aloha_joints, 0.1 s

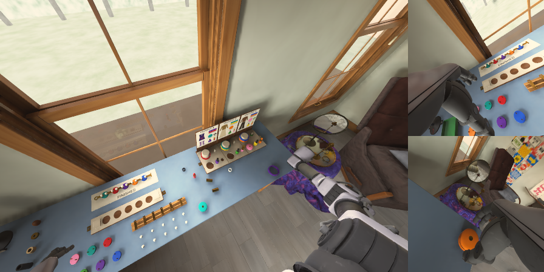R joints -16 50 52 18 -46 95, 183 -806 53, 0 0 -100, -16 -99 0, 63, tips 15 8 124, 24 86 125, 5 86 125, -11 40 66, -27 38 59. L joints -13 43 124 28 -68 24, 430 400 239, 0 0 -100, -100 0 0, 96, tips 15 12 123, 26 -105 124, 5 -106 125, -16 -106 122, -40 -102 103. Torso joints 584. Base. Camera 219 -43 908, 47 -35 -81, -59 -81 0
[-0.220, 0.748, 2.158, 0.495, -1.191, 0.418, 1.00, 0.015, 0.012, 0.123, 0.026, -0.105, 0.124, 0.005, -0.106, 0.125, -0.016, -0.106, 0.122, -0.040, -0.102, 0.103, -0.272, 0.869, 0.901, 0.322, -0.798, 1.665, 0.66, 0.015, 0.008, 0.124, 0.024, 0.086, 0.125, 0.005, 0.086, 0.125, -0.011, 0.040, 0.066, -0.027, 0.038, 0.059, 0.584, 0.000, 0.000, 0.000]

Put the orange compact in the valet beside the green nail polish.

[-0.220, 0.746, 2.158, 0.494, -1.192, 0.417, 1.00, 0.015, 0.012, 0.123, 0.026, -0.105, 0.124, 0.005, -0.106, 0.125, -0.016, -0.106, 0.122, -0.040, -0.102, 0.103, -0.227, 0.847, 0.822, 0.309, -0.761, 1.635, 0.65, 0.015, 0.008, 0.124, 0.024, 0.086, 0.125, 0.005, 0.086, 0.125, -0.012, 0.040, 0.066, -0.027, 0.038, 0.060, 0.584, 0.000, 0.000, 0.000]
